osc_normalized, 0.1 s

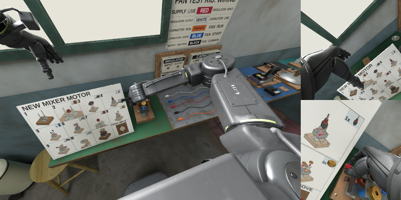R 523 -32 928, 0 18 -98, 100 -5 -1, 6, tips 13 26 105, 13 50 106, 6 37 56, -8 35 49, -18 34 45. L 499 178 1219, 0 0 -100, -100 0 0, 81, tips 13 10 103, 18 -89 104, 3 -90 105, -11 -90 102, -24 -88 86. Base. Camera 129 -23 1389, 63 -20 -75, -31 -95 0

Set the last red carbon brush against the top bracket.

[-0.003, -0.013, 0.006, -0.018, -0.008, 0.014, 1.00, 0.000, 0.000, 0.000, 0.000, 0.000, 0.000, 0.000, 0.000, 0.000, 0.000, 0.000, 0.000, 0.000, 0.000, 0.000, 0.000, 0.000, 0.000, 0.000, 0.000, 0.000, -1.00, 0.000, 0.000, 0.000, 0.000, 0.000, 0.000, 0.000, 0.000, 0.000, 0.000, 0.000, 0.000, 0.000, 0.000, 0.000, 0.000, 0.000, 0.000]
